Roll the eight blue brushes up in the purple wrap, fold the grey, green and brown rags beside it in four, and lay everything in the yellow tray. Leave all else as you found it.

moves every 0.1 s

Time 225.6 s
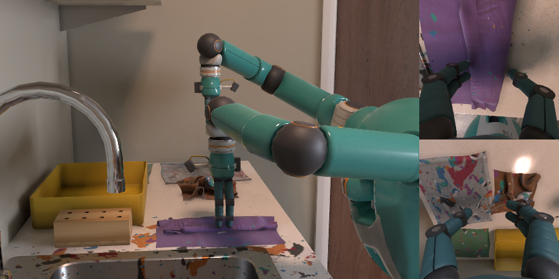C511 R500561626500600500511500401059t500461646i512537647m488538647e551531672 L506598531500600496491504600068t500543645i512458647m488458647e538546466

L500505500
L500503501
hold
hold
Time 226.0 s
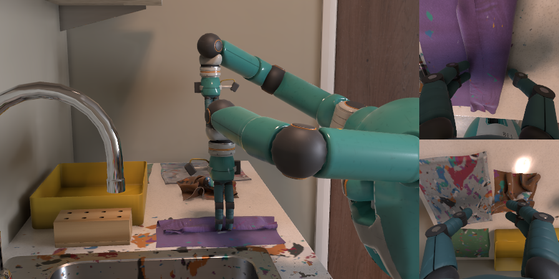C511 R500561626500600500511500401059t500461646i512537647m488538647e551531672 L506599531500600496491504600068t500543645i512458647m488458647e538547466

hold
Lt500497500i500502500m500502500
L500500501t500495500i500504500m500504500
L499500502t500499500i500501500m500501500
L499500502t500496500i500504500m500504500
L500500502t500497500
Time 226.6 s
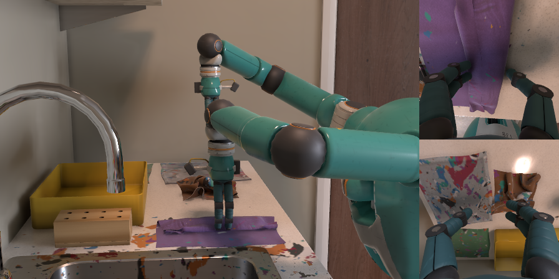C511 R500561626501600500511500401059t500461646i512537647m488538647e551531672 L506599531500600496491504600060t500539645i512462647m488462647e537547467

L500500502i500502500
L500500502t500497500i500503500m500503500
L500500502
L500500502t500494499i500505499m500505499
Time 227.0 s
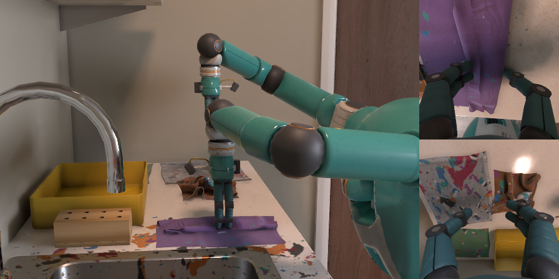C511 R500561626501600500511500401059t500461646i512537647m488538647e551531672 L506599532500600496491504600054t500535645i512465647m488464647e537547467

L500500502t500495500i500505500m500505500
L500500502i500505500m500505500
L499500502t500497500i500502500m500502500
L499500502t500494499i500504499m500505499
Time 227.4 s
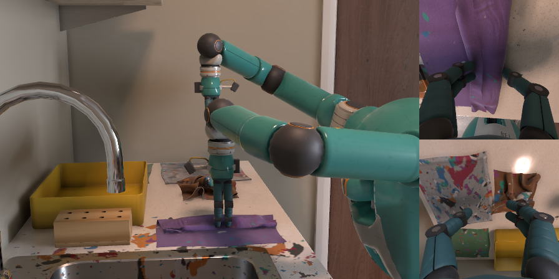C511 R500561626500600500511500401059t500461646i512537647m488538647e551531672 L506599533500600496491504600046t500531645i512468646m488468647e537546468

L500501502i500504499
L500501502t500495499i500504500m500505500
L500500502t500496499i500504500m500504500
L500500502
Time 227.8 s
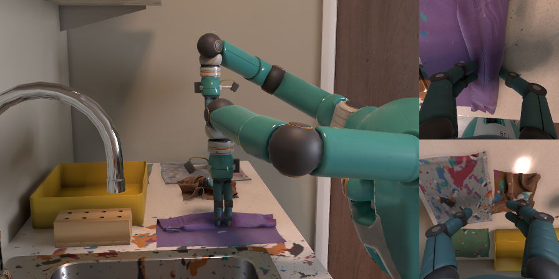C511 R500561626500600500511500401059t500461646i512537647m488538647e551531672 L506599534500600496491504600036t500526644i512472646m488472646e536546469

L500501502t500497500i500504500m500504500
L500501502t500497500
L500501502t500497500
Lt500496500i500504500m500504500
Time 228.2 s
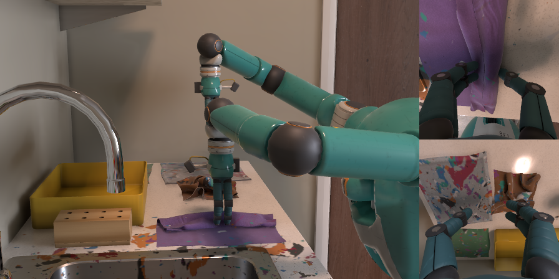C511 R500561626500600500511500401059t500461646i512537647m488538647e551531672 L506599535500600496491504600034t500524645i512474646m488473646e536546470

Lm500504499
hold
Lt500496499i500505499m500505499
hold
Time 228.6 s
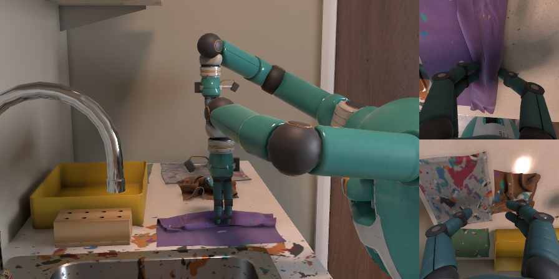C511 R500561626500600500511500401059t500461646i512537647m488538647e551531672 L506599535500600496491504600032t500524645i512475646m488475646e536546470

hold
hold
hold
hold
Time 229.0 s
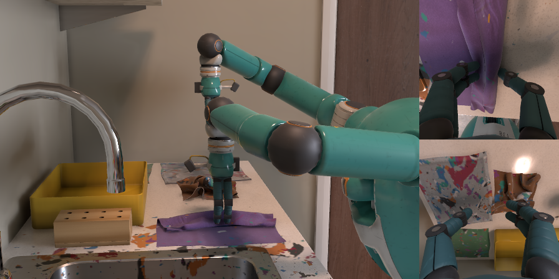C511 R500561626500600500511500401059t500461646i512537647m488538647e551531672 L506598535500600496491504600031t500524645i512475646m488475646e536546470

hold
hold
L500503499501500499500
L500503498502500500500t500499500i500501500m500501500
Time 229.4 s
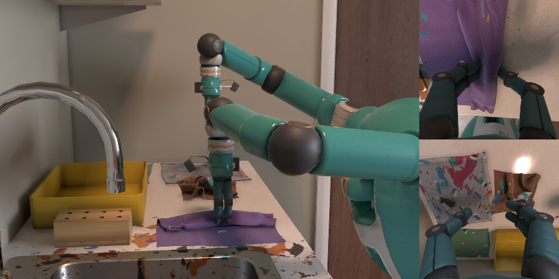C511 R500561626500600500511500401059t500461646i512537647m488538647e551531672 L506598535500600496491504600031t500523645i512476646m488475646e536546470

L500504497502500500500t500505500i500497500m500497500
L500504496t500507501i500496501m500496501
L500503496t500511501i500491501m500492501
L500502497t500506501i500494501
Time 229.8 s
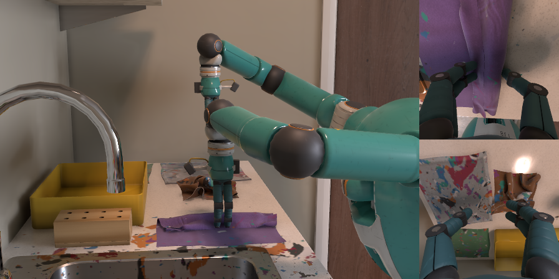C511 R500561626501600500511500401059t500461646i512537647m488538647e551531672 L506599533500600498491502600046t500532646i512469647m488470647e537547467

L501501497t500507500i500493500m500493500
L501501497t500503500i500497500m500496500
L500501498t500503500i500496500m500496500
L500502499m500498500
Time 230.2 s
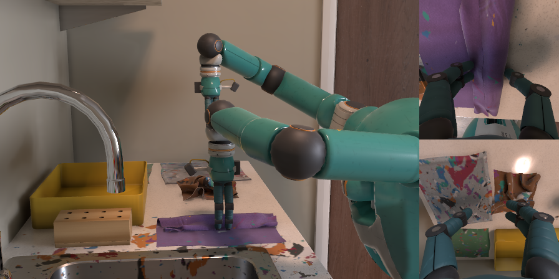C511 R500561626500600500511500401059t500461646i512537647m488538647e551531672 L506600532500600498491502600055t500536646i512465647m488464647e537547466

L500501499
Lt500501500
hold
hold
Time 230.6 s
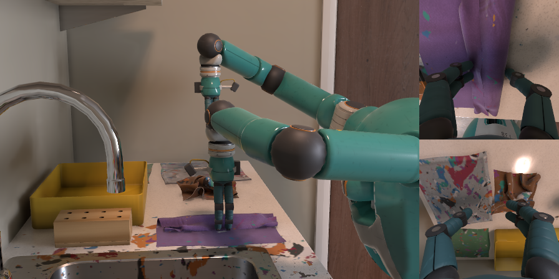C511 R500561626500600500511500401059t500461646i512537647m488538647e551531672 L506600532500600498491502600056t500537646i512464647m488464647e537547466

Lt500501500
Li500499500
hold
Li500498500
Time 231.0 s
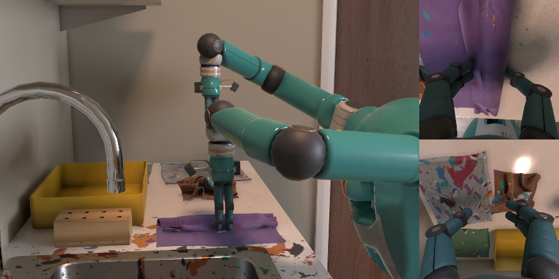C511 R500561626500600500511500401059t500461646i512537647m488538647e551531672 L506600532500600498491502600057t500537646i512464647m488464647e537547466

Lt500501500
Lt500501499
hold
Li500500499
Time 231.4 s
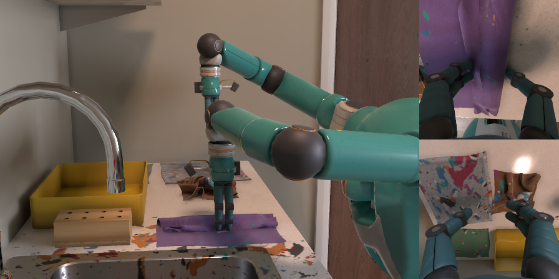C511 R500561626500600500511500401059t500461646i512537647m488538647e551531672 L506600532500600498491502600058t500538645i512463647m488464647e537547466

hold
Lt500499501
Li500500501m500499500
Li500501501m500501500
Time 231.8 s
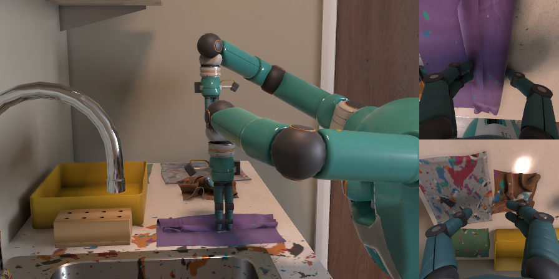C511 R500561626500600500511500401059t500461646i512537647m488538647e551531672 L506600532500600498491502600058t500538646i512463646m488464647e537547466

L500501501t500495499i500504500m500504499
Lt500494499i500505499m500506499
L499501501t500494499
L499500502t500495500i500504500m500505500
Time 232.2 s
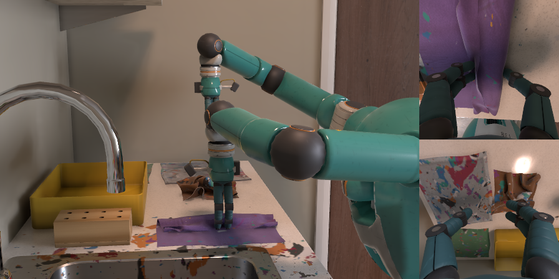C511 R500561626500600500511500401059t500461646i512537647m488538647e551531672 L506600533500600498491502600048t500533645i512467646m488468646e537547467

Lt500496500i500504500
L500500502t500496500i500504500m500504500
Lt500496500i500504500m500504500
L500500502t500496500i500504500m500505500
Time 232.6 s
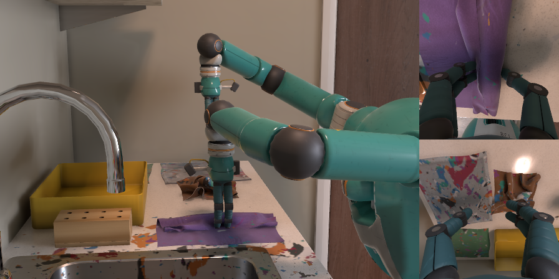C511 R500561626500600500511500401059t500461646i512537647m488538647e551531672 L506600533500600498491502600041t500529645i512471646m488471646e537547467

L500501502i500504500
L500501502t500496499m500506499
L500501502i500504499
Lt500495499
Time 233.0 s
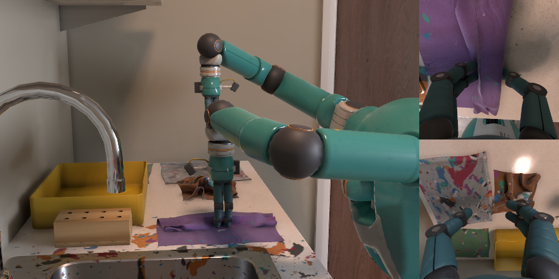C511 R500561626500600500511500401059t500461646i512537647m488538647e551531672 L506600534500600498491502600035t500526644i512474646m488475646e537547468

L499501502i500503500m500504500
Lt500497500i500503500m500503500
L500500502m500504500
Lt500497500i500503500
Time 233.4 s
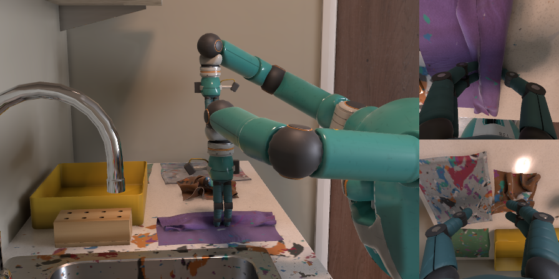C511 R500561626500600500511500401059t500461646i512537647m488538647e551531672 L506600535500600498491502600033t500525645i512475646m488476646e536547469

Li500503500
Lt500496499m500505499
Li500504499
hold
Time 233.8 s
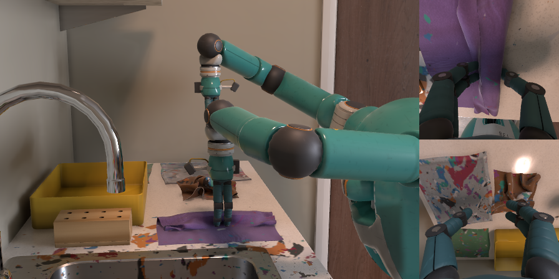C511 R500561626500600500511500401059t500461646i512537647m488538647e551531672 L506600535500600498491502600032t500525645i512476646m488476646e536547469

hold
hold
hold
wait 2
L500501501
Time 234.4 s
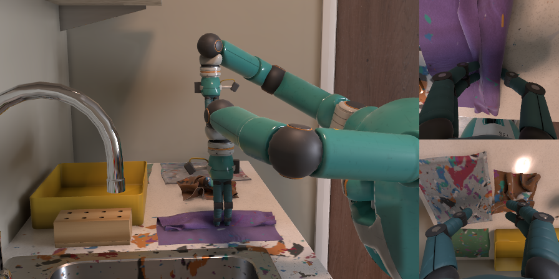C511 R500561626500600500511500401059t500461646i512537647m488538647e551531672 L506600535500600498491502600032t500525645i512476646m488476646e536547469

L500501502
L500500503501500500500
L500500503504500500500
L500499503507500500500
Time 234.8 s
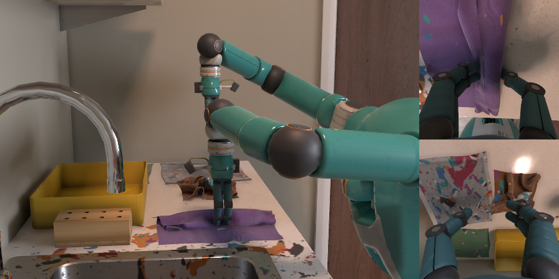C511 R500561626501600500511500401059t500461646i512537647m488538647e551531672 L506599536500600500491500600031t500524645i512477646m488477646e536547468

L499498503509500501500e504501489
L499499503509500501500t500497500
L500499504510500501500m500503500
L500498504510500501500t500497500i500503500m500503500
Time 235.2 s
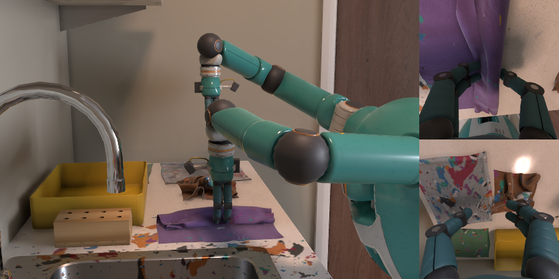C511 R500561626500600500511500401059t500461646i512537647m488538647e551531672 L506598538499599514491486599028t500523645i512478646m488479646e538549463

L499499504510500501500t500497499m500503500
L499499505510500500500t500496499i500503500m500503500
L500499505509500500500i500503500m500503500
L499499505509500501500
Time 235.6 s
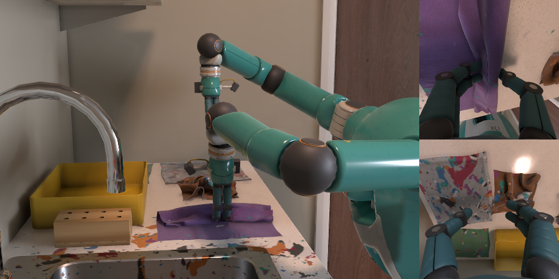C511 R500561626500600500511500401059t500461646i512537647m488538647e551531672 L505598540498596528492472596022t500520644i512480646m488481646e540552458

L499499504510500501500t500497500i500502500m500503500
L500498504510500501500t500498500m500502500
L500499504509500501500t500499500i500501500
L499499505509500501500
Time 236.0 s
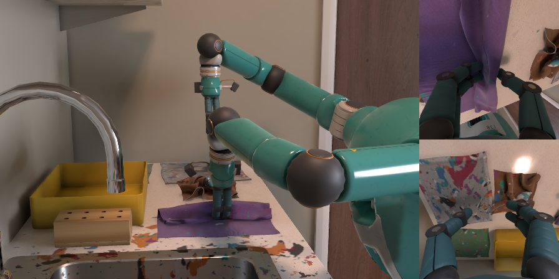C511 R500561626500600500511500401059t500461646i512537647m488538647e551531672 L505597542496591541492459591020t500519645i512482646m488483646e543556454

L499499504510500500500
L499499503510500500500t500501500
L500499503510500501500i500499500
L500499503510500501500t500501501i500499501m500499501
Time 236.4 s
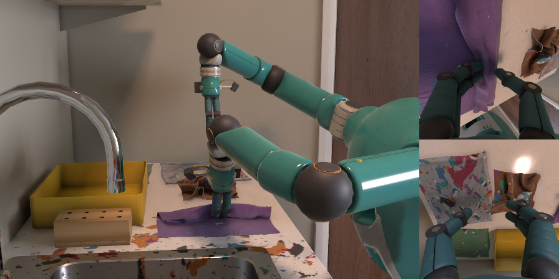C511 R500561626500600500511500401059t500461646i512537647m488538647e551531672 L505596544495584554493446584020t500519645i512482646m488483646e545561450

L500499502509500501500
L500499502509500501500m500499500
L500500501510500501500t500502500i500498500m500496500
L500500500510500500500
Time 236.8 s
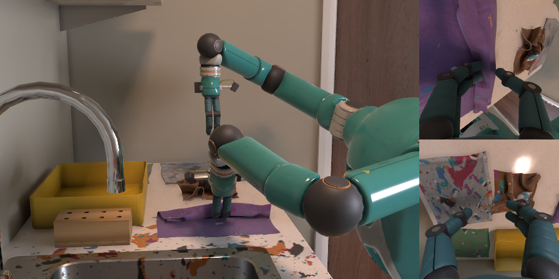C511 R500561626500600500511500401059t500461646i512537647m488538647e551531672 L505595545494575566493434575022t500520645i512481646m488482647e549566446

L500500499507500500500i500498500
hold
L500501500501500500500
hold
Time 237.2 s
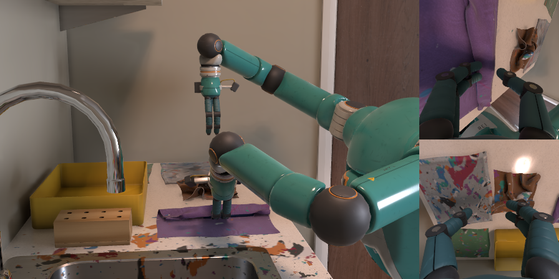C511 R500561626500600500511500401059t500461646i512537647m488538647e551531672 L505595545494571571494429570025t500522645i512480646m488480646e550568444

hold
L500500500
Lm500498500
hold
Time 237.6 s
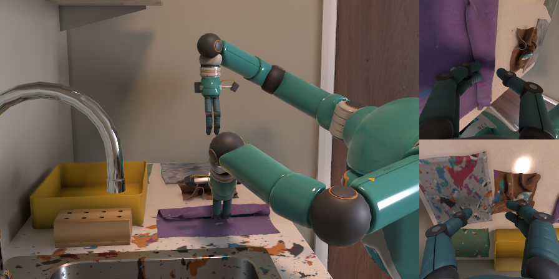C511 R500561626500600500511500401059t500461646i512537647m488538647e551531672 L505595545494571571493429570025t500522645i512480646m488480646e550568444

hold
Li500499501m500498501
R501501498t500495500i500505500m500505500 Lt500506500i500493501m500492501
R503504489i500506500 L498498501497500500500t500514500i500482500m500482500
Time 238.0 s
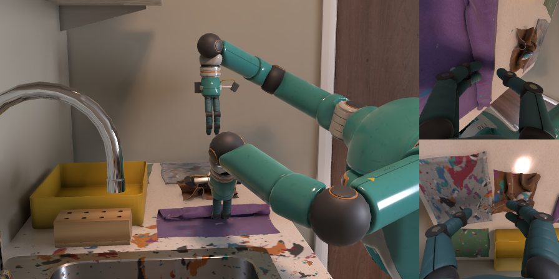C511 R500561626500600500511500401061t500460646i512538647m488539647e551531672 L505595545494571571493429570028t500523645i512479647m488478646e550568444

R506507478 L496496502494500500500t500521500i500471499m500471499
R508509470i500502500 L494495502492499499500i500471498m500471498
R509511465 L493493503490499499500i500486499m500488499
R511513460 L493493503489499499500i500496500
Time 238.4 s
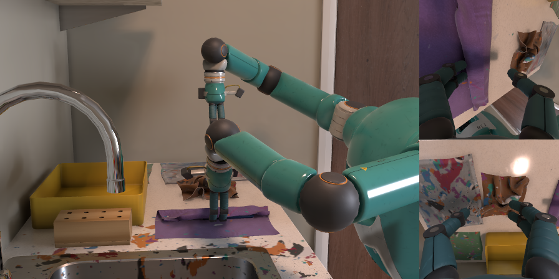C511 R503565613500600500511500401069t500456646i512543647m488542647e546531668 L503593546494578562492438578075t500543645i512451646m488451645e546563449

R512514457e483498482 L493493504489499499500i500504501m500504501
R512514455 L493494503489500499500i500506501m500505501
R511514456 L493495504489500499500m500505501
R510514459 L492497505488500499500
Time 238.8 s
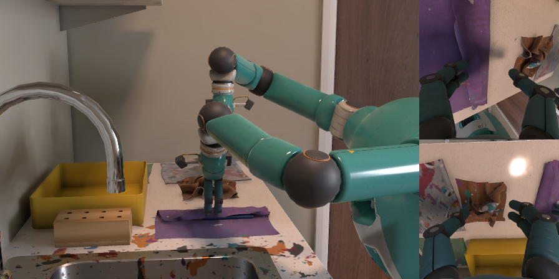C511 R508571594500600500511500401069t500456646i512543647m488542647e538531659 L499591547495588548491452587071t500544645i512455647m488455646e541556458

R510514462 L492499505488500499500
R508514466 L492500505488500499500
R506515470e487501479 L492500505488500499500
R506516471 L492500506488500500500
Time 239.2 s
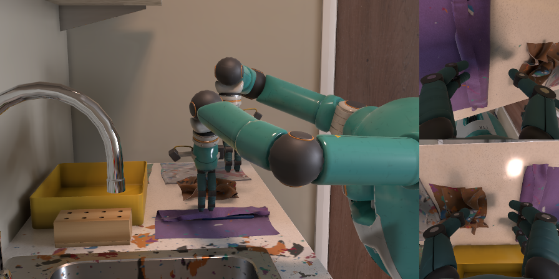C511 R512577579500600500511500401069t500456646i512543647m488542647e531532649 L496591549497595531490469595070t500544645i512456647m488457647e536549469

R506516471 L491501507487499500500
R506517472 L491502506488499499500
R505516473 L492501506489500499500
R504515475 L493501506489500499500
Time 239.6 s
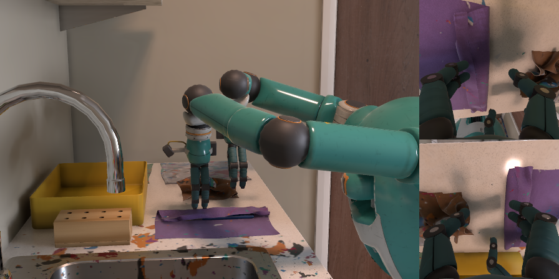C511 R514585566500600500511500401069t500456646i512543647m488542647e526535639 L492591551499599513489487599070t500544645i512456647m488457647e533545482

R504514478 L494501505490500499500
R504512481 L494500504492500500500
R503508485e496500487 L496501503494500500500
R502504492 L498500502
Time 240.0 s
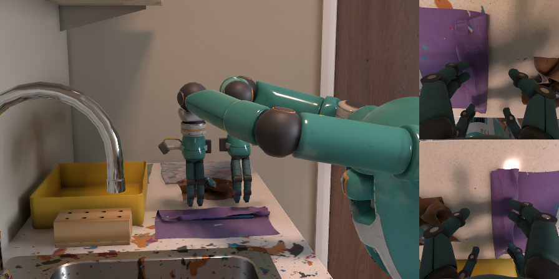C511 R516590558500600500511500401069t500456646i512543647m488542647e523537631 L490591552500600501489499599070t500544645i512456647m488457647e532543492

hold
hold
hold
R499500501 L500501500
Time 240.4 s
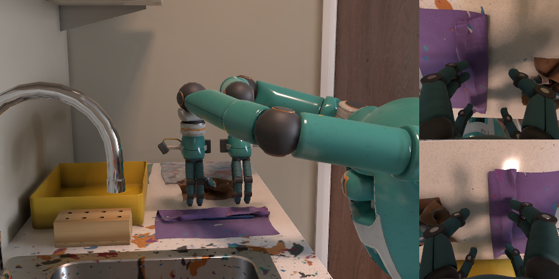C511 R516590557500600500511500401069t500456646i512543647m488542647e523536631 L489591553500600500489500599070t500544645i512456647m488457647e532543492

R499501503 L500501502
R500502505 L500502504
R500502505 L500502505
R499502505 L499502505
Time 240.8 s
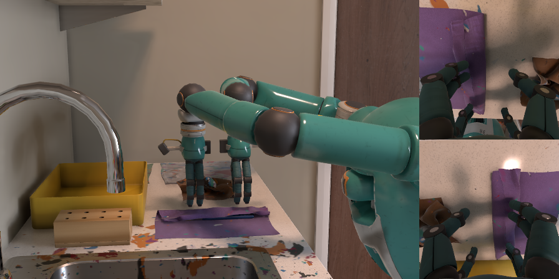C511 R516591559500600500511500401069t500456646i512543647m488542647e523537632 L489592554500600500489500599070t500544645i512456647m488457647e532543494

R499502505 L499502505
R499503505 L500503505
R500503505 L500503505
R500502506 L499502504
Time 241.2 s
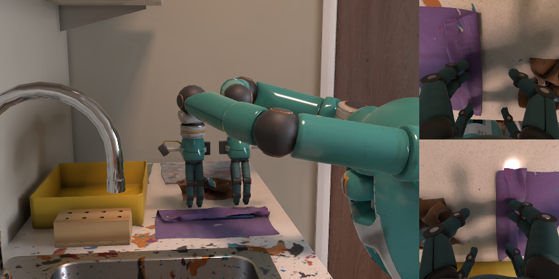C511 R516592561500600500511500401069t500456646i512543647m488542647e524538634 L489593556500600500489500599070t500544645i512456647m488457647e532544496

R499502505 L499502504
R499503505 L500503505
R500503505 L500503505
R500503504 L499503503
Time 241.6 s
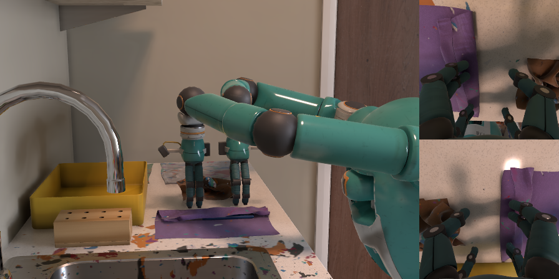C511 R515593563500600500511500401069t500456646i512543647m488542647e524538637 L489595558500600500489500599070t500544645i512456647m488457647e532544498

R500504501 L499504501
R500505500 L500505499
R500505500 L500505499
R500504500 L500504500
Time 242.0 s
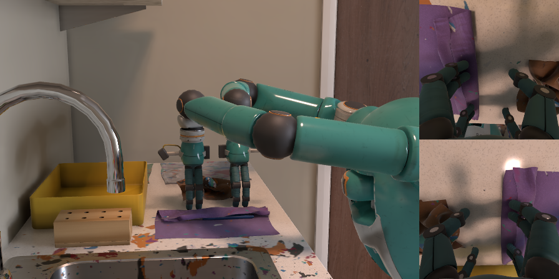C511 R515595564500600500511500401069t500456646i512543647m488542647e524539637 L489596558500600500489500599070t500544645i512456647m488457647e532545498

R500503500 L500503500
R500502500 L500502500
hold
hold
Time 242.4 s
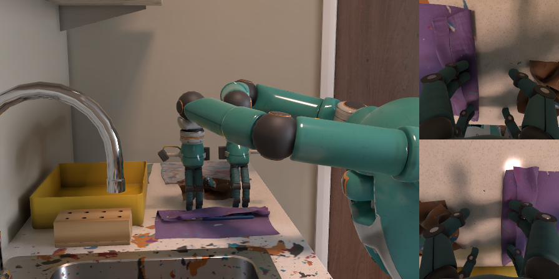C511 R515596564500600500511500401069t500456646i512543647m488542647e524540637 L489597558500600500489500599070t500544645i512456647m488457647e532546498

hold
hold
hold
hold
